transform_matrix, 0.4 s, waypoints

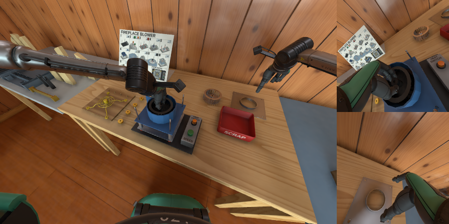R 650 -430 138, -1 -1 -100, 77 -63 0, 96, tips 15 -12 123, 23 102 125, 6 107 125, -10 40 66, -21 39 60. L 479 67 142, 1 -1 -100, -99 16 -1, 17, tips 15 -30 124, 23 -63 125, 6 -61 124, -10 -42 56, -22 -42 51. Base. Head 4 41. Camera 142 7 481, 65 5 -75, 7 -100 -1
right matrix: 0.635 0.773 -0.007 0.650 0.773 -0.635 -0.009 -0.430 -0.011 0.000 -1.000 0.138; gripper: 0.096; thumb: 0.015 -0.012 0.123; index: 0.023 0.102 0.125; middle: 0.006 0.107 0.125; ring: -0.010 0.040 0.066; little: -0.021 0.039 0.060
left matrix: -0.158 -0.987 0.009 0.479 -0.987 0.158 -0.005 0.067 0.004 -0.010 -1.000 0.142; gripper: 0.017; thumb: 0.015 -0.030 0.124; index: 0.023 -0.063 0.125; middle: 0.006 -0.061 0.124; ring: -0.010 -0.042 0.056; little: -0.022 -0.042 0.051
base: 0.000 0.000 0.000
head: 0.070 0.717

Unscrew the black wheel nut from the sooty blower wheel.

right matrix: 0.635 0.773 -0.007 0.650 0.773 -0.635 -0.007 -0.430 -0.010 -0.001 -1.000 0.137; gripper: 0.095; index: 0.024 0.105 0.124; middle: 0.006 0.106 0.126
left matrix: 0.722 -0.691 0.013 0.480 -0.691 -0.723 -0.006 0.065 0.013 -0.004 -1.000 0.143; gripper: 0.002; thumb: 0.017 -0.048 0.118; index: 0.022 -0.052 0.122; middle: 0.005 -0.054 0.121; ring: -0.010 -0.042 0.057; little: -0.021 -0.042 0.051
